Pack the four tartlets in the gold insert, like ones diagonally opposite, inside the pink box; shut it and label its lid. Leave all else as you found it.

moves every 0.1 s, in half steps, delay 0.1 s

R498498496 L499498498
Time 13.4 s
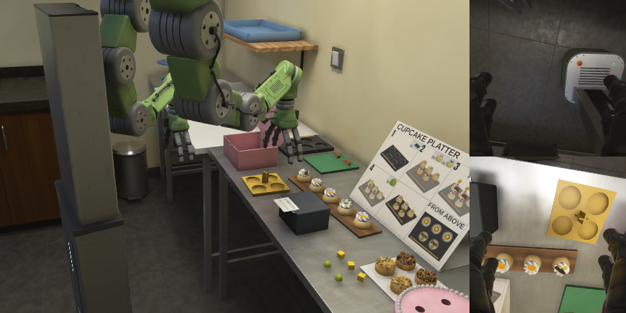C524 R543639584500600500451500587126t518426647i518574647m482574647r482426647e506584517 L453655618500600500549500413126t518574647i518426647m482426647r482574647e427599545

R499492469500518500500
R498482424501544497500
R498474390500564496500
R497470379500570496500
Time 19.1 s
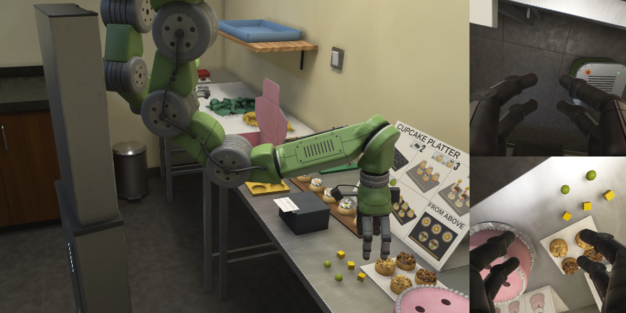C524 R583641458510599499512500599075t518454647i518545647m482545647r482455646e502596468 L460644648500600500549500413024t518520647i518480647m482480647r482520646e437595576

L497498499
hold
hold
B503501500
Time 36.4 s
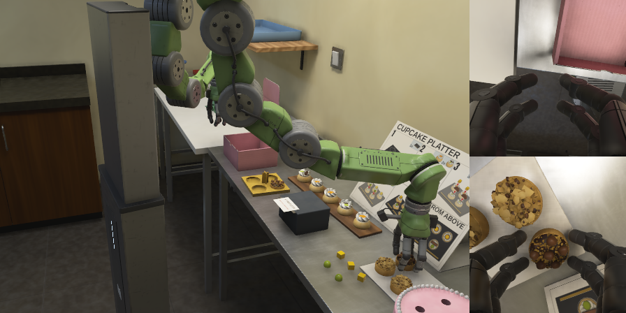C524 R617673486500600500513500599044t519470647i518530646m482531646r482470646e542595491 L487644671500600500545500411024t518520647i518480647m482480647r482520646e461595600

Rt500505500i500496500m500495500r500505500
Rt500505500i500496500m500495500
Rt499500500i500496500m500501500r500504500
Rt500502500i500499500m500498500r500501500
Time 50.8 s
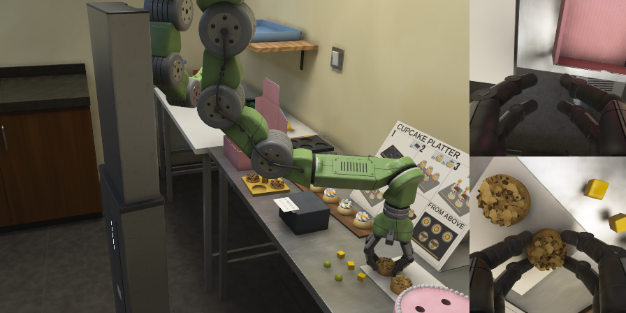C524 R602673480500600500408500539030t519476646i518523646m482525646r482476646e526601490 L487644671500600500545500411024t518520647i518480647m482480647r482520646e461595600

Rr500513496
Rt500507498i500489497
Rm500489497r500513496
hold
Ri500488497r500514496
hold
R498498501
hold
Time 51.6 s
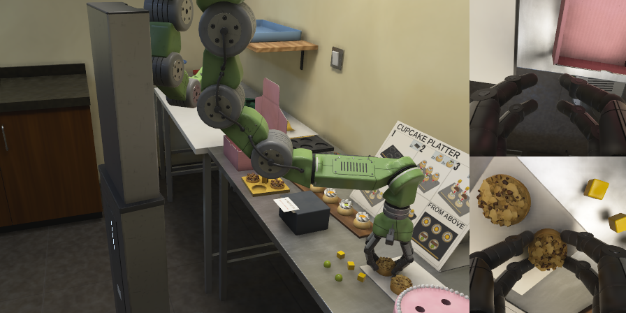C524 R602673480500600500408500539029t519477646i518523646m482525646r482477646e526601490 L487644671500600500545500411024t518520647i518480647m482480647r482520646e461595600

hold
R497498499
hold
R497482499
R499454498
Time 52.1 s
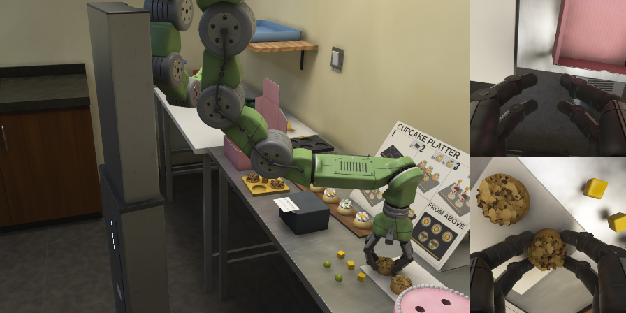C524 R602672480500600500408500539029t519477646i518523646m482525646r482477646e526601490 L487644671500600500545500411024t518520647i518480647m482480647r482520646e461595600

R498434501
R495430503
R484438517
R472450537
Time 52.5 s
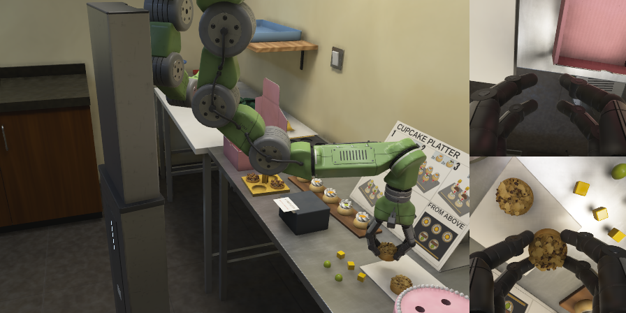C524 R600657483501600500408501539029t519477646i518523646m482525646r482477646e524598490 L487644671500600500545500411024t518520647i518480647m482480647r482520646e461595600

R457466559501502502500
R446478574
R441482581501502502500
R439484582e449504511 Le500498500
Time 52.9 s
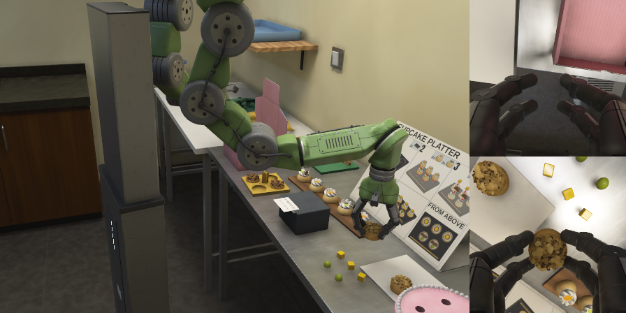C524 R591653496501600499408501540029t519477646i518523646m482525646r482477646e514598494 L487644671500600500545500411024t518520647i518480647m482480647r482520646e461595600

R439486582501502502500
R439488582501502502500
R440488584503502501500
R440488584503502501500
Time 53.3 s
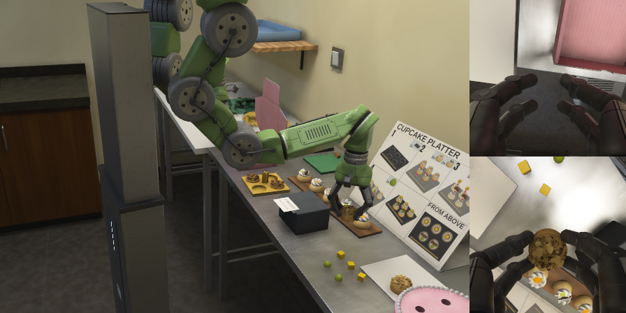C524 R580650512501600499409501541029t519477646i518523646m482525646r482477646e505597495 L487644671500600500545500411024t518520647i518480647m482480647r482520646e461594600

R439490582
R439492582501502502500
R439496582501504502500
R440498584
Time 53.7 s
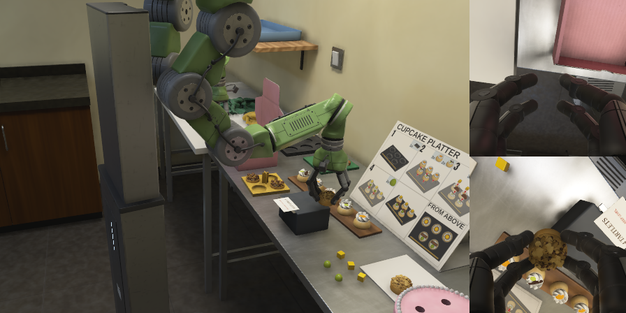C524 R566648532501600499410501543029t519477646i518523646m482525646r482477646e500595494 L487644671500600500545500411024t518520647i518480647m482480647r482520646e461594600

R440500584504502503500
R439504582504502503500
R439506582
R439508582501502502500
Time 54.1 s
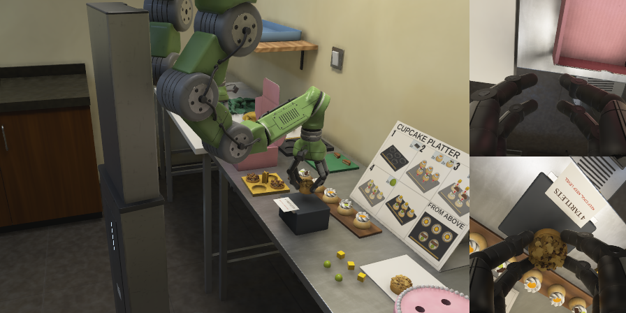C524 R556649547501600500410501544029t519477646i518523646m482525646r482477646e500594494 L487644671500600500545500411024t518520647i518480647m482480647r482520646e461594600

R437510583501502502500
R437512583
R440512584503502501500
R439514582503504501500
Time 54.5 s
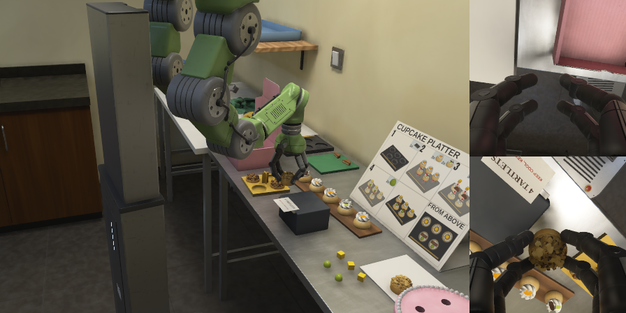C524 R542651566501600499411501546029t519477646i518523646m482525646r482477646e503594499 L487644671500600500545500411024t518520647i518480647m482480647r482520646e461595600

R439514582
R439514582
R439514582501502502500
R439514582
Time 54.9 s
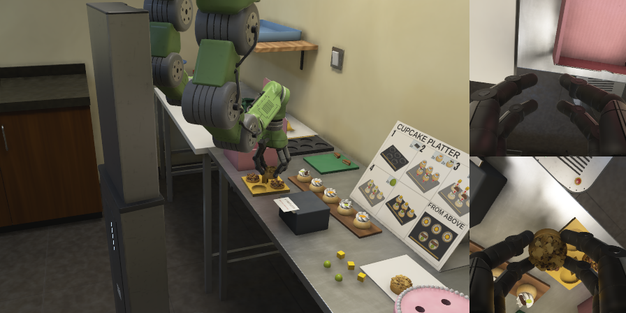C524 R532654581500600499412501547029t519477646i518523646m482525646r482477646e505593508 L486644671500600500545500411024t518520647i518480647m482480647r482520646e461595600

R452512564503502501500
R475506534
hold
hold
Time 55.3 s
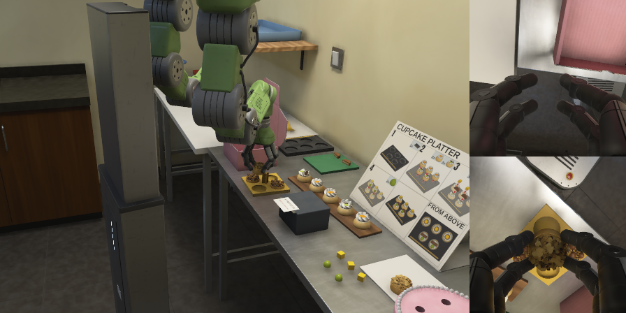C524 R525656590500600500412500548029t519477646i518523646m482525646r482477646e505593515 L486644672500600500545500411024t518520647i518480647m482480647r482520646e461595600

hold
hold
R499524498
R499548498
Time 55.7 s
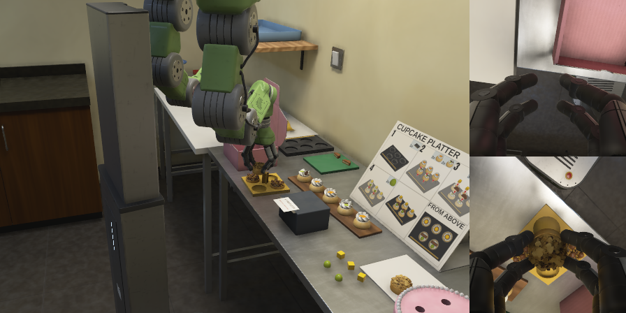C524 R525659589500600500412500548029t519477646i518523646m482525646r482477646e505593515 L486644671500600500545500411024t518520647i518480647m482480647r482520646e461594600

R500558496
R502550495
R500540496
R500532496
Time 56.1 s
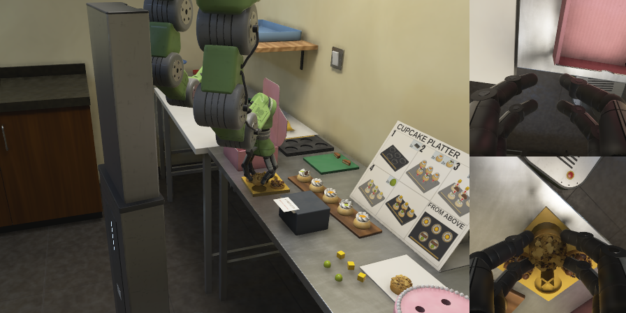C524 R526668589500600500412500548029t519477646i518523646m482525646r482477646e505596515 L487644671500600500545500411024t518520647i518480647m482480647r482520646e461594600

R499526498
R499522498t500505499i500491497m500491498r500510497
R498514496t500502499i500497499m500497499r500503499
Rt500499500i500501500m500501500r500499500
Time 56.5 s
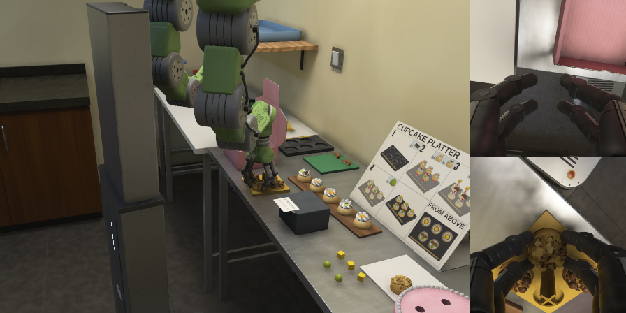C524 R526673589500600500412500548030t519477646i518523646m482525646r482476646e505597515 L486644671500600500545500411024t518520647i518480647m482480647r482520646e461594600

R499498498t500499500i500501500m500501500r500499500
Rt500498500i500501500m500502500r500499500
Rt500498500i500502500m500502500r500498500
Rt500497500i500503500m500503500r500497500
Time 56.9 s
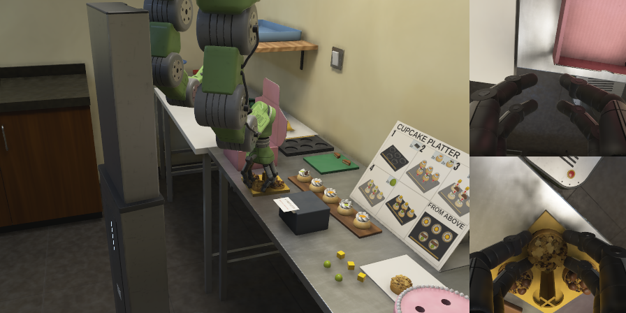C524 R526673589500600500412500548035t519474646i518525646m482527646r482474646e505597515 L486644671500600500545500411024t518520647i518480647m482480647r482520646e461594600

hold
Ri500503500m500501500
Rt500499500
Rt500499500r500499500
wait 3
Rt500499500
R500498496
hold
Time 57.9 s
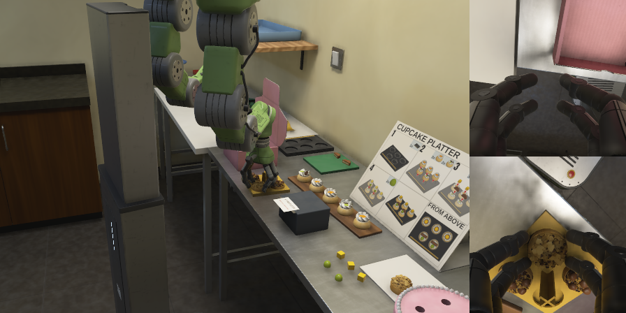C524 R526673589500600500412500548042t519471646i518529647m482529646r482471646e505597515 L486644671500600500545500411024t518520647i518480647m482480647r482520646e461594600

hold
hold
R499470498
R501442497t500497500i500504500m500504500r500496500
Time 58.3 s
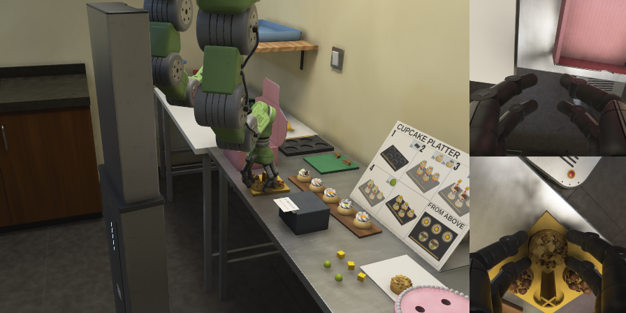C524 R526671589500600500412500548042t519470646i518529647m482529646r482471646e505597515 L487644671500600500545500411024t518520647i518480647m482480647r482520646e461595600

R503430492t500496500
R509438482
R525450457i500502500
R541464431
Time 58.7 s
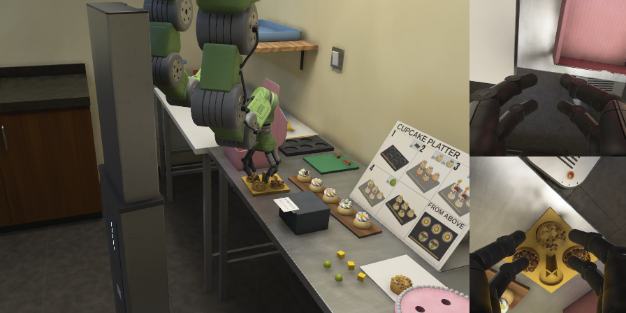C524 R528658585500600501412500548050t519467646i518533646m482533646r482467646e505594511 L486644671500600500545500411024t518520647i518480647m482480647r482520646e461594600

R553474411497502499500
R558480404
R561484402
R560484403497500499500
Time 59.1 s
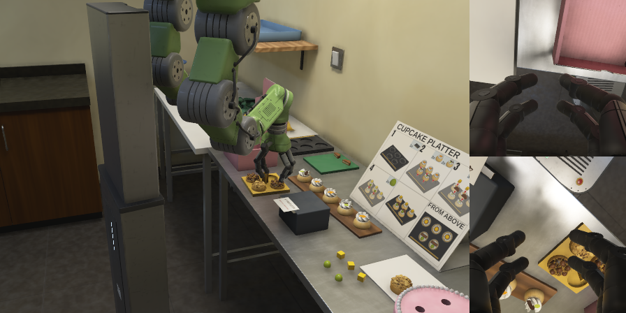C524 R540654567500600501412500548050t519467646i518533646m482533646r482467646e502593499 L487644671500600500545500411024t518520647i518480647m482480647r482520646e461594600

R560484403
R560486403
R560486403
R559488401
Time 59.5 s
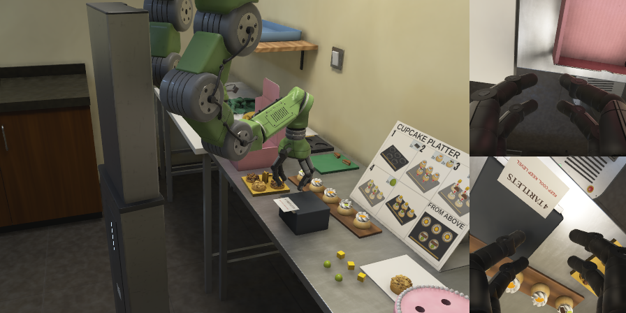C524 R552651548500600500413500548050t519467646i518533646m482533646r482467646e498593492 L487644671500600500545500411024t518520647i518480647m482480647r482520646e461594600

R560490400496502497500
R560494400
R560496403
R560498403
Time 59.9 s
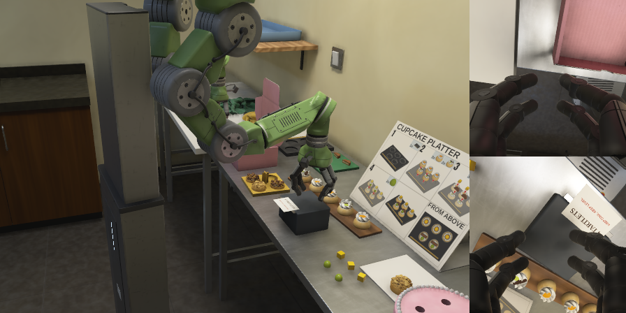C524 R566649526501600499413501549050t519467646i518533646m482533646r482467646e497593492 L487644671500600500545500411024t518520647i518480647m482480647r482520646e461594600

R499500498500500500500
hold
hold
hold
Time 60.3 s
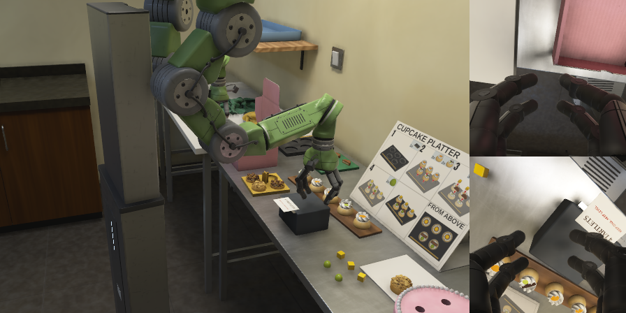C524 R564649528501600499413501549051t519467646i518533646m482533646r482467646e497593492 L487644671500600500545500411024t518520647i518480647m482480647r482520646e461594600

hold
R506500494
R536502479
R570504461
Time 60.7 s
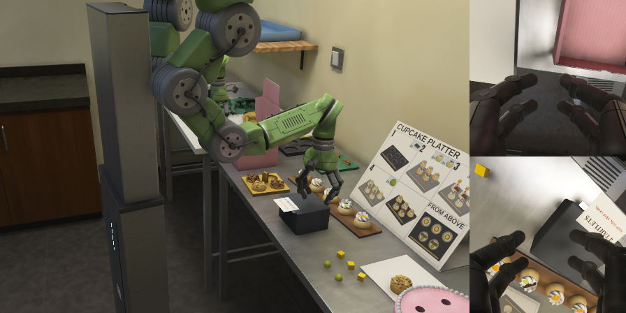C524 R567649527500600499413501549051t519467646i518533646m482533646r482467646e498593493 L486644671500600500545500411024t518520647i518480647m482480647r482520646e461594600

R589506451
R592506447
R585506439
R577506428
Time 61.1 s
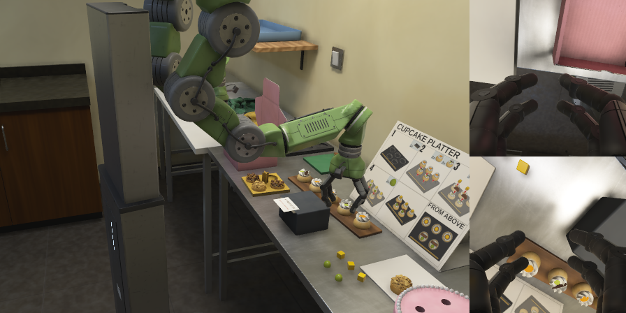C524 R587651514499600500413500549051t519467646i518533646m482533646r482467646e511594496 L487644671500600500545500411024t518520647i518480647m482480647r482520646e461594600

R563506422
R552506418
R542506417498500496500
R534508414496502497500
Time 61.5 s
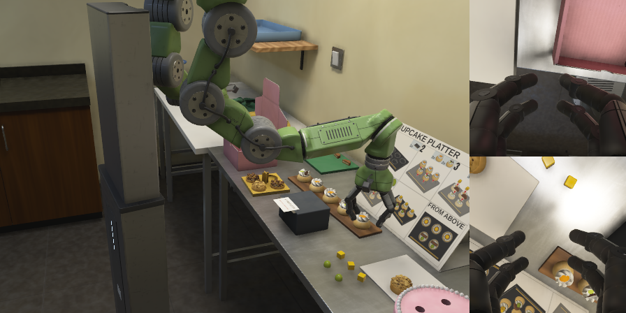C524 R597652500500600500413500549051t519467646i518533646m482533646r482467646e520595495 L487644671500600500545500411024t518520647i518480647m482480647r482520646e461595600

R528508408496502497500
R526508403
R523506397496500497500
R520508397
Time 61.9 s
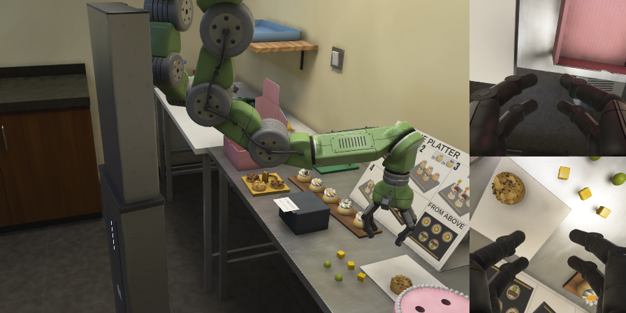C524 R603654478501600498413502550051t519467646i518533646m482533646r482467646e526595490 L487644671500600500545500411024t518520647i518480647m482480647r482520646e461594600

R520508397496500497500
R519508404
R512504437496502497500
R503500476
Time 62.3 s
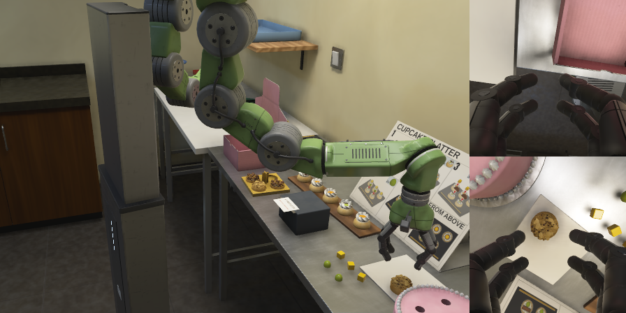C524 R607656463501600497413503550051t519467646i518533646m482533646r482467646e531594484 L487644671500600500545500411024t518520647i518480647m482480647r482520646e461594600

hold
hold
hold
hold
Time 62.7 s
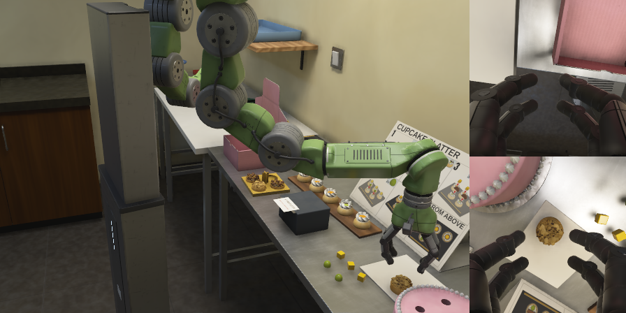C524 R607656462502600496414504550051t519467646i518533646m482533646r482467646e531594485 L487644671500600500545500411024t518520647i518480647m482480647r482520646e461594600

hold
hold
hold
hold
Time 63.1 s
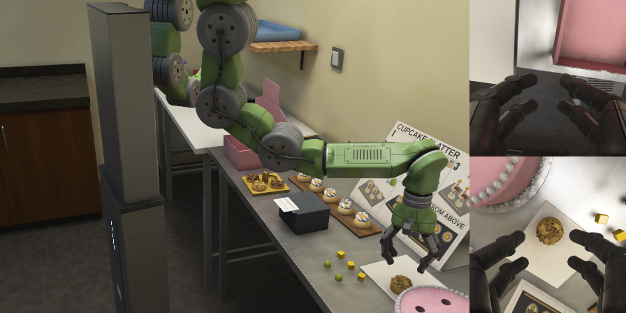C524 R607656462502600496414504550051t519467646i518533646m482533646r482467646e531594485 L487644671500600500545500411024t518520647i518480647m482480647r482520646e461594600

R498532501505500502500
R497562499509500504500
R499568498
R501550497
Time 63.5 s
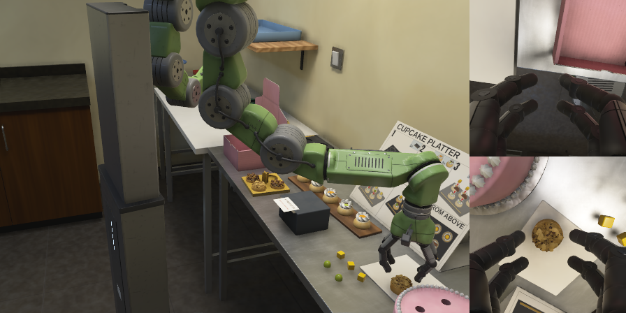C524 R607666463500600500414499551051t519467646i518533646m482533646r482467646e533596483 L487644671500600500545500411024t518520647i518480647m482480647r482520646e461594600

R499542498
R496538500
R496524500
hold
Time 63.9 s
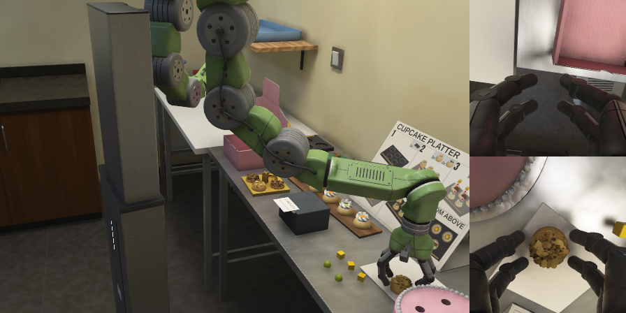C524 R607673463500600500414500551051t519467646i518533646m482533646r482467646e534597483 L487644671500600500545500411024t518520647i518480647m482480647r482520646e461594600

hold
Rt500502500i500497500m500498500r500502500
Rt500504500i500495500m500496500r500505500
Rm500495500
Rt500504500i500495500m500495500r500505500
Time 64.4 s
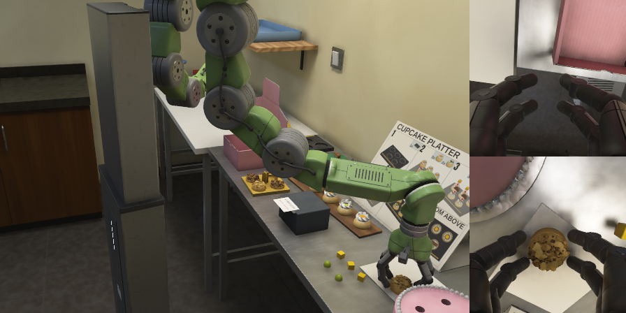C524 R607673463500600500414500551043t519470646i518529647m482529646r482471646e533597483 L487644671500600500545500411024t518520647i518480647m482480647r482520646e461594600

Rt500504500i500495500m500496500r500505500
Rt500504500i500495500m500496500r500505500
Rt500504500i500495500m500496500r500504500
Rt500501500i500501500m500496500r500499500
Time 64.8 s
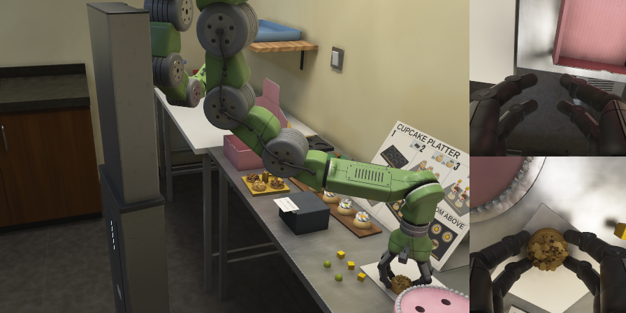C524 R607673463500600500414500551036t519474646i518526647m482526646r482474647e533597483 L487644671500600500545500411024t518520647i518480647m482480647r482520646e461594600

Rt500502500i500495499m500496499r500505499
Rt500505498i500490497m500491497r500510497
Rt500509497i500485495m500487496r500515495
Ri500487496m500488497r500514496
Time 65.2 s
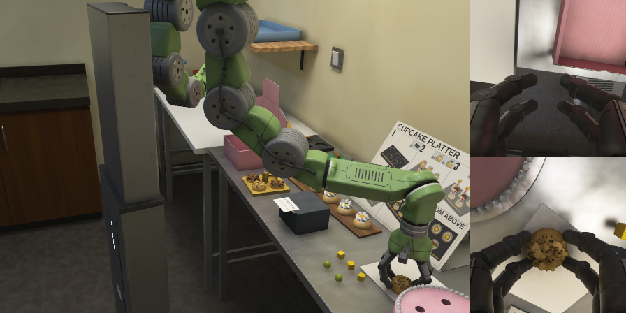C524 R607673463500600500414500551033t519475646i518524646m482524646r482475646e533597483 L487644671500600500545500411024t518520647i518480647m482480647r482520646e461594600

hold
hold
R498468501
R498440501
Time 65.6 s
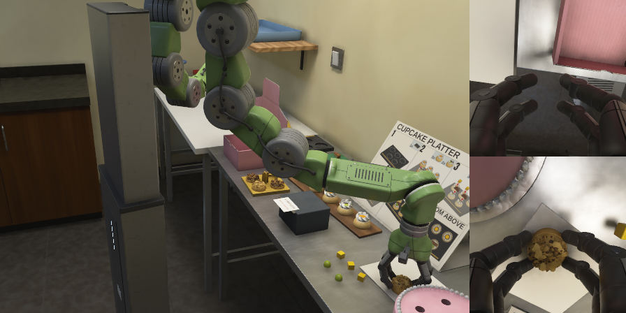C524 R606671463500600500414500550032t519476645i518524646m482523646r482476646e533597483 L487644671500600500545500411024t518520647i518480647m482480647r482520646e461595600

R499426503
R494432510
R490444532
R481460558
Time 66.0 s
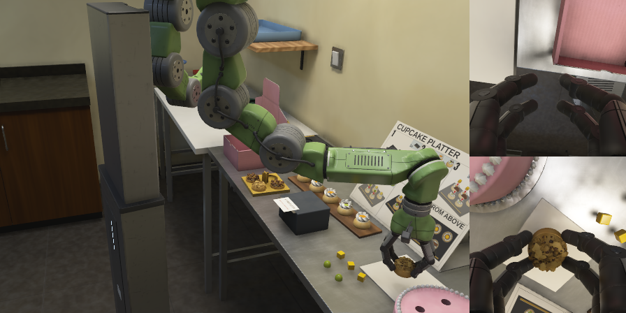C524 R606658465501600500414501551032t519476645i518524646m482523646r482476646e531595485 L487644671500600500545500411024t518520647i518480647m482480647r482520646e461594600

R474474579501498502500
R472482592
R470486597
R470486597e470504525
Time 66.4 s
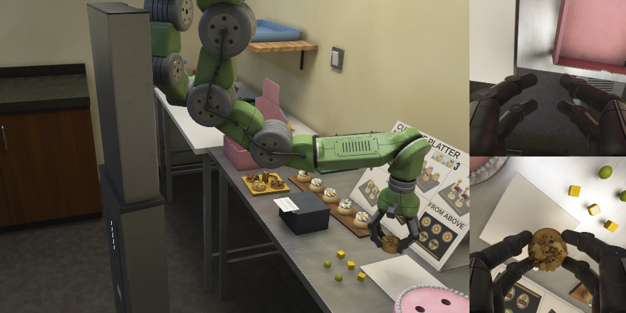C524 R601653483500600499413501550032t519476645i518524646m482523646r482476646e524594491 L487644671500600500545500411024t518520647i518480647m482480647r482520646e461595600

R470486597e472504524
R471488599
R470488597
R468490598
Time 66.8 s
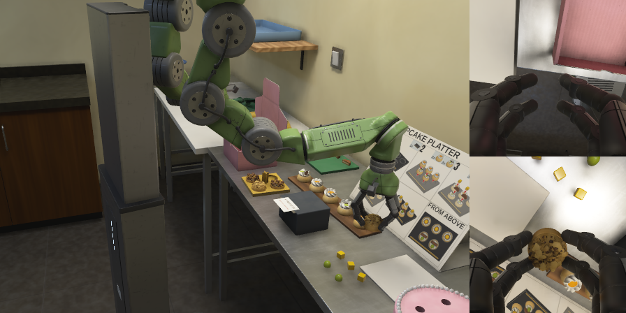C524 R595651503500600499413501550032t519476645i518524646m482523646r482476646e518595495 L487644671500600500545500411024t518520647i518480647m482480647r482520646e461595600

R467490596
R465490596
R464492594503498501500
R462494595
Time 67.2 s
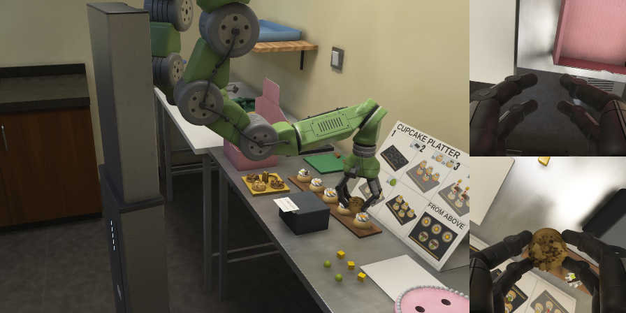C524 R588649523500600499413501549032t519476645i518524646m482523646r482476646e515593498 L487644671500600500545500411024t518520647i518480647m482480647r482520646e461595600

R461496593
R458498592
R457498590
R455500590
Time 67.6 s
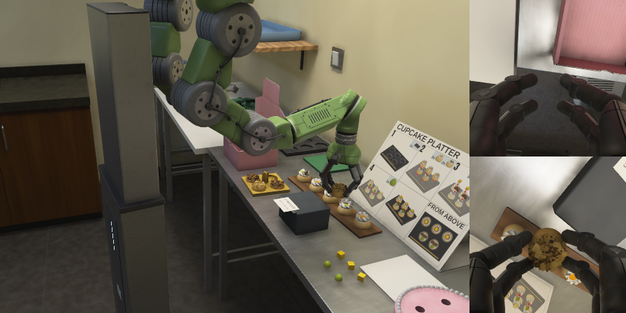C524 R580648542500600500413500549032t519476645i518524646m482523646r482476646e514592502 L487644671500600500545500411024t518520647i518480647m482480647r482520646e461595600

R454502588
R451502587
R451502587
R448506586
